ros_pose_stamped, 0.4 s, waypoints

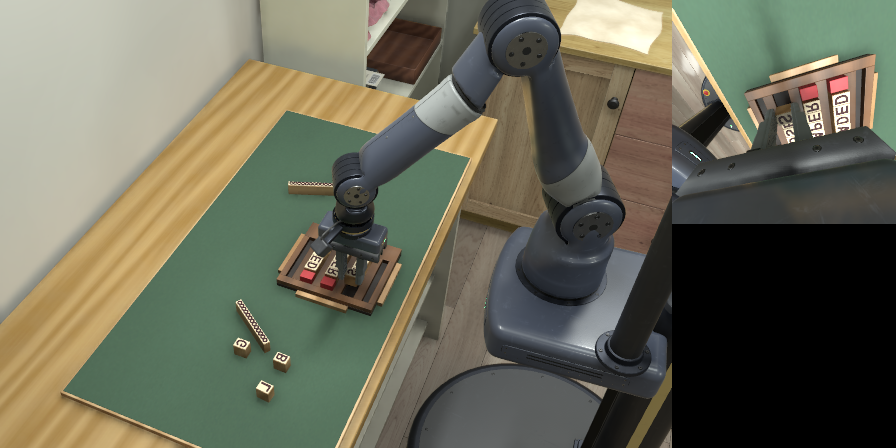R 417 148 67, 0 0 -100, 100 -6 0, 23. Base. Camera 151 1019 1079, 23 -68 -70, -94 -33 1
pose: {position: {x: 0.4167, y: 0.1479, z: 0.0674}, orientation: {x: 0.728, y: 0.686, z: 0.001, w: 0.002}}
gripper: {position: 0.0227}
base: {forward: 0.0000, left: 0.0000, turn_left: 0.000}

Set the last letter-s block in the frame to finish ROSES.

pose: {position: {x: 0.4157, y: 0.1456, z: 0.0524}, orientation: {x: 0.728, y: 0.686, z: 0.000, w: 0.002}}
gripper: {position: 0.0097}
base: {forward: 0.0000, left: 0.0002, turn_left: 0.000}
